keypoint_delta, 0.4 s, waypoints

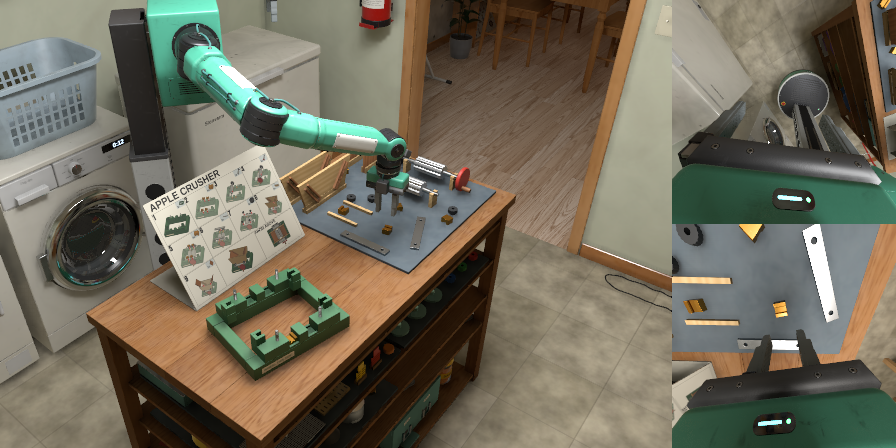R 141 1030 1532, 0 100 0, 89 0 -45, 37. L -230 709 2303, -1 100 0, 22 0 -98, 110. Base. Camera 1138, 0 58 82, 100 0 0

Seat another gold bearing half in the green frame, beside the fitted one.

R511541520500500500500500501 L499500500 B500500500
